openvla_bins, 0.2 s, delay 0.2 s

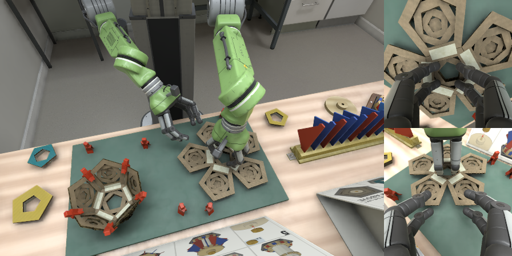R -10 3 669, 63 73 28, -56 67 -50, 56, tips 18 -36 146, 18 36 146, -18 36 146, -18 -36 146. L 100 80 652, -1 60 80, -83 -45 33, 26, tips 18 21 146, 18 -21 146, -18 -21 146, -18 21 146. Base. Camera 609, 1 -59 -80

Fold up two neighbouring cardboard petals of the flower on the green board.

128 128 128 128 128 128 113 128 128 128 128 128 128 128 128 128 128 128 128 128 128 128 128 128 128 28 128 121 126 128 137 126 128 137 126 128 119 126 128 128 128
